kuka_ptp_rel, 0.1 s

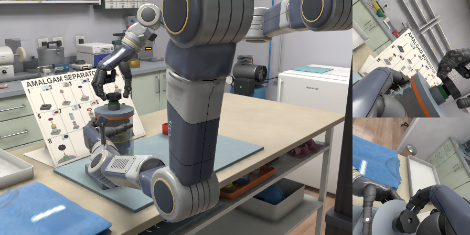R joints 23 80 -81 63 93 -60 -28, 606 -35 260, -1 -1 -100, 46 89 -1, 47, tips 15 15 125, 24 77 125, 6 78 126, -10 41 64, -22 40 58. L joints -14 14 3 60 132 -30 -41, 599 -15 179, 34 -94 11, -94 -34 0, 93, tips 15 7 125, 21 -101 126, 4 -102 125, -12 -101 121, -28 -98 106. Torso joints 734. Base. Camera -280 663 515, 65 -70 -28, -73 -68 0

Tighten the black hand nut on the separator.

R: PTP_REL {A1 -3.03, A2 0.52, A3 1.40, A4 -6.68, A5 4.30, A6 -5.39, A7 -12.29}
R: GRIP(47.5)
R: SET_ring({ring_x 0.0, ring_y -1.0, ring_z 0.3})
L: GRIP(78.3)
